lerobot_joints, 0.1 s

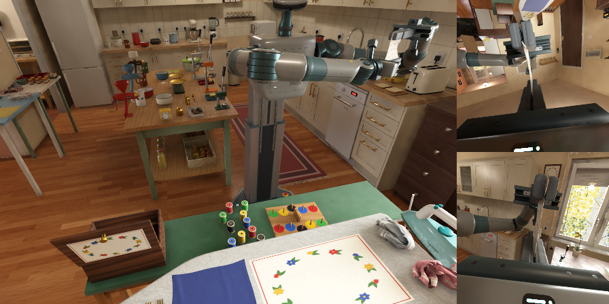R joints 101 11 -98 101 28 23 -111, 446 291 1392, -34 94 -1, 94 34 0, 2. L joints 46 74 -12 129 135 -38 155, 472 217 1490, 35 -94 0, 94 35 0, 2. Torso joints 845. Base. Camera 1242 -607 1633, -82 21 -54, 27 96 -3
{"right_j1.pos": 101.4, "right_j2.pos": 10.7, "right_j3.pos": -98.4, "right_j4.pos": 101.0, "right_j5.pos": 28.4, "right_j6.pos": 22.5, "right_j7.pos": -110.6, "right_grip.pos": 2, "left_j1.pos": 46.3, "left_j2.pos": 74.5, "left_j3.pos": -12.2, "left_j4.pos": 128.9, "left_j5.pos": 134.8, "left_j6.pos": -38.0, "left_j7.pos": 155.3, "left_grip.pos": 2, "t1.pos": 845.1, "forward.pos": 0.0, "left.pos": 0.0, "turn_left.pos": 0.0}

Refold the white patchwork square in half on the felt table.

{"right_j1.pos": 100.3, "right_j2.pos": 10.8, "right_j3.pos": -97.9, "right_j4.pos": 101.0, "right_j5.pos": 28.4, "right_j6.pos": 22.4, "right_j7.pos": -111.2, "right_grip.pos": 4, "left_j1.pos": 46.8, "left_j2.pos": 74.3, "left_j3.pos": -12.2, "left_j4.pos": 128.8, "left_j5.pos": 134.8, "left_j6.pos": -37.8, "left_j7.pos": 155.5, "left_grip.pos": 0, "t1.pos": 845.1, "forward.pos": 0.1, "left.pos": 0.0, "turn_left.pos": 0.0}
